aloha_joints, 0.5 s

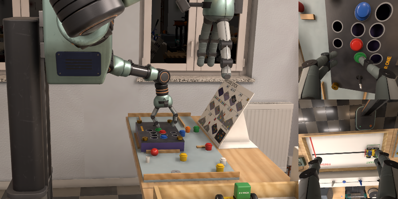R joints 28 98 125 -67 109 127, 329 -400 534, 0 0 -100, 0 100 0, 126, tips 0 -75 146, 12 74 147, -12 74 147. L joints 2 54 62 59 -69 -24, 405 635 92, 12 0 -99, -99 0 -12, 52, tips 0 35 145, 12 -34 147, -12 -34 146. Torso joints 906. Base. Camera 102 -1175 649, 12 97 -23, 99 -12 2
[0.033, 0.939, 1.090, 1.034, -1.209, -0.413, 0.41, 0.000, 0.035, 0.145, 0.012, -0.034, 0.147, -0.012, -0.034, 0.146, 0.492, 1.703, 2.187, -1.172, 1.896, 2.219, 1.00, 0.000, -0.075, 0.146, 0.012, 0.074, 0.147, -0.012, 0.074, 0.147, 0.906, 0.000, 0.000, 0.000]

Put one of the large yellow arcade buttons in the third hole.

[0.173, 0.752, 1.253, 0.739, -1.505, -0.259, 0.51, 0.000, 0.042, 0.146, 0.012, -0.040, 0.147, -0.012, -0.040, 0.146, 0.488, 1.716, 2.188, -1.165, 1.885, 2.217, 1.00, 0.000, -0.075, 0.146, 0.012, 0.074, 0.147, -0.012, 0.074, 0.147, 0.906, 0.000, 0.000, 0.000]
